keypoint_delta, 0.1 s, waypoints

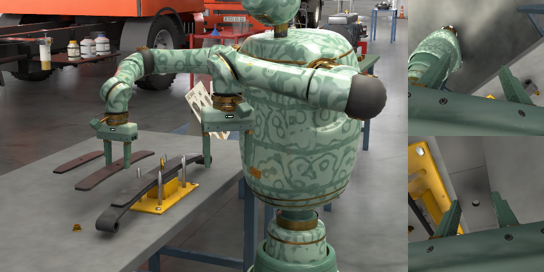R -253 521 1714, -1 100 0, -92 -1 39, 50. L 52 391 1304, 1 100 1, -99 1 -15, 79. Base. Camera 619, 0 25 97, 100 0 0

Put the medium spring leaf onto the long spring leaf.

R564449496489501506508501498 L502500500497498501498500499 B500500501
